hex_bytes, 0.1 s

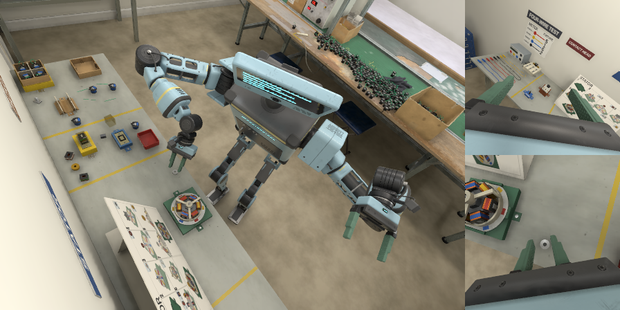R -30 918 565, -19 88 -44, -92 0 39, 32. L 503 580 184, -43 32 -84, -90 -22 38, 110. Base. Camera 968, 19 79 58, 97 -23 0

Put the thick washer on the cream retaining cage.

7D07FF866800800800B53800800800800800800000800800800
